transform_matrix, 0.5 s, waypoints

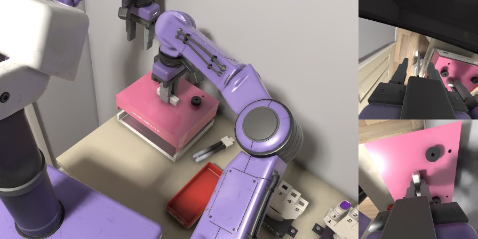R 514 18 121, 0 0 -100, 98 -20 0, 15. L 627 176 167, 0 0 -100, -13 -99 0, 52. Base. Camera -64 -229 749, 62 22 -75, 45 -89 11
right matrix: 0.204 0.979 0.004 0.514 0.979 -0.204 0.002 0.018 0.003 0.004 -1.000 0.121; gripper: 0.015
left matrix: 0.992 -0.130 -0.001 0.627 -0.130 -0.992 0.001 0.176 -0.001 -0.001 -1.000 0.167; gripper: 0.052
base: 0.000 0.000 0.000

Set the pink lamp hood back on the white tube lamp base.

right matrix: 0.204 0.979 0.004 0.513 0.979 -0.204 0.002 0.017 0.003 0.003 -1.000 0.107; gripper: 0.008
